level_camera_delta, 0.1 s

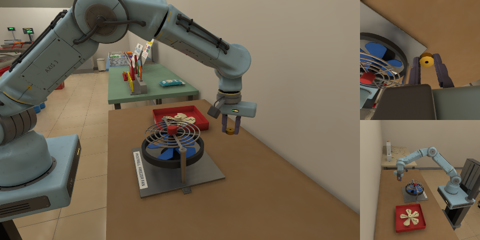R 137 283 557, 1 100 1, 92 0 -39, 25. Base. Camera 429, -1 41 91, 100 2 0

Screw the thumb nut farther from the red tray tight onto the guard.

R456468477500501501491 B500500500
